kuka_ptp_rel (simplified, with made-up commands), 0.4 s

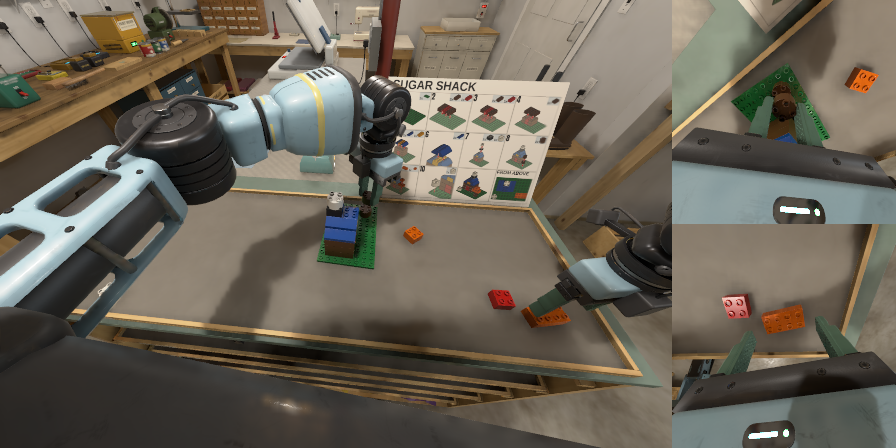R joints 120 74 -95 125 -90 89 35, 397 -345 64, 1 0 -100, 28 -96 0, 83. L joints 120 2 -95 56 -84 88 9, 600 5 81, 0 1 -100, -71 -71 -1, 31. Torso joints 418. Base. Head 10 49. Camera 185 13 443, 65 11 -75, 17 -99 0

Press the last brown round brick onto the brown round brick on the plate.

R: PTP_REL {A1 -2.39, A2 -0.04, A3 -0.98, A4 0.17, A5 -2.44, A6 -2.29, A7 0.31}
L: PTP_REL {A1 -0.74, A2 0.02, A3 -0.32, A4 -0.61, A5 -0.38, A6 -0.63, A7 -0.13}
L: GRIP(0.0)
